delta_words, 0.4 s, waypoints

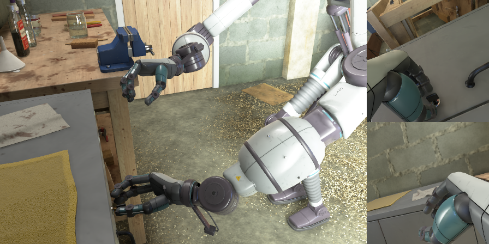R -136 381 866, -22 50 -84, -91 -42 -1, 28, tips 22 34 153, 30 82 154, 6 82 154. L -179 575 643, -94 16 -29, 30 1 -96, 28, tips 21 -34 153, 30 -82 155, 6 -82 155. Camera 1286, -2 48 88, 100 4 0

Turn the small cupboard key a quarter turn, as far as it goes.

R right 0t500500500i500500500m500500500 L right 0 tipaway 0 close 12t500493500i500506500m500508500
